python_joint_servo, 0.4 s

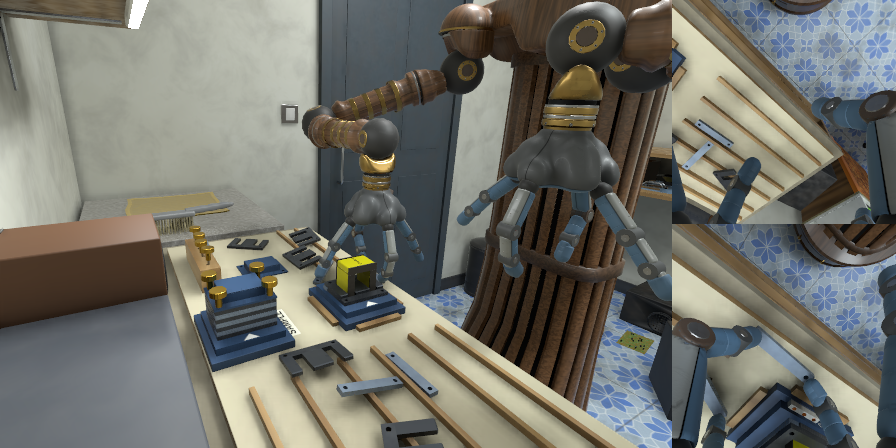R joints 28 70 -98 115 68 -91 2, 524 15 39, 1 1 -100, 6 100 1, 75, tips 0 -46 179, 127 0 172, 0 48 179, -126 0 172. L joints 82 90 -92 136 88 -89 58, 463 366 185, 0 0 -100, -100 -6 0, 88, tips 0 54 179, 146 0 157, 0 -54 179, -146 0 158. Torso joints 366. Camera 951 687 391, -42 -85 -31, -90 44 2
right.servo_j([0.487, 1.226, -1.709, 2.014, 1.193, -1.590, 0.032])
right.gripper.move(0.075)
right.move_thumb(0.000, -0.046, 0.179)
right.move_index(0.127, 0.000, 0.172)
right.move_middle(0.000, 0.048, 0.179)
right.move_ring(-0.126, 0.000, 0.172)
left.servo_j([1.425, 1.566, -1.609, 2.379, 1.539, -1.545, 1.011])
left.gripper.move(0.088)
left.move_thumb(0.000, 0.054, 0.179)
left.move_index(0.146, 0.000, 0.157)
left.move_middle(0.000, -0.054, 0.179)
left.move_ring(-0.146, 0.000, 0.158)
torso.move(0.366)

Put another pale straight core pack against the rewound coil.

right.servo_j([0.485, 1.231, -1.701, 2.020, 1.202, -1.600, 0.037])
right.gripper.move(0.060)
right.move_thumb(0.000, -0.034, 0.174)
right.move_index(0.121, 0.000, 0.176)
right.move_middle(0.000, 0.029, 0.173)
right.move_ring(-0.122, 0.000, 0.175)
